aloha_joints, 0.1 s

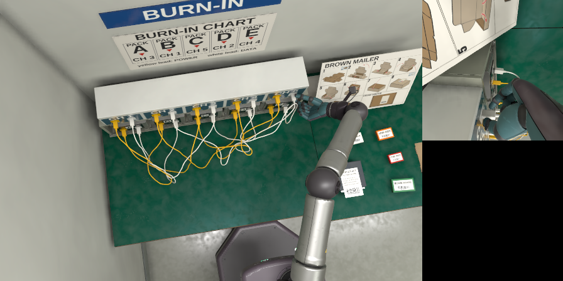R joints 18 75 -33 45 85 86 78, 736 -160 194, 61 79 -3, -18 10 -98, 9, tips 15 30 124, 16 64 125, 7 44 70, -10 40 63, -21 39 57. Torso joints 702. Base. Camera 362 250 1581, 18 -4 -98, -16 -99 0
[0.316, 1.314, -0.577, 0.793, 1.485, 1.503, 1.355, 0.09, 0.015, 0.030, 0.124, 0.016, 0.064, 0.125, 0.007, 0.044, 0.070, -0.010, 0.040, 0.063, -0.021, 0.039, 0.057, 0.702, 0.000, 0.000, 0.000]

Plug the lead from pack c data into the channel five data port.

[0.343, 1.298, -0.586, 0.863, 1.495, 1.505, 1.259, 0.16, 0.016, 0.026, 0.124, 0.015, 0.068, 0.125, 0.007, 0.043, 0.074, -0.010, 0.040, 0.065, -0.021, 0.039, 0.059, 0.703, 0.000, 0.000, 0.000]
